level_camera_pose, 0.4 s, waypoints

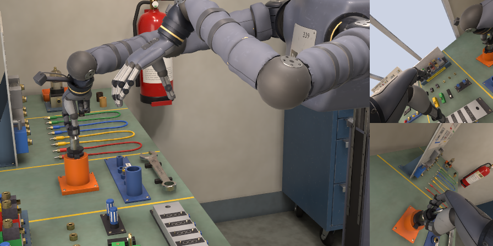R -313 530 1569, 0 100 0, -36 0 93, 28, tips 14 26 124, 24 69 125, 6 70 125, -10 43 56, -22 42 51. L -94 364 1285, 0 100 0, 97 0 25, 96, tips 15 12 123, 21 -106 124, 4 -106 125, -13 -107 122, -28 -104 102. Base. Camera 697, -1 31 95, 100 2 0
R422632642500600500464500593028t500500500i500500500m500500500r500500500l500500500 L476591571500600500597500525096t500500500i500500500m500500500r500500500l500500500 B500500500

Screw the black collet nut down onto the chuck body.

R422633642500600500412500547036t500496500i500503500m500503500r500499502l500499502 L476591572
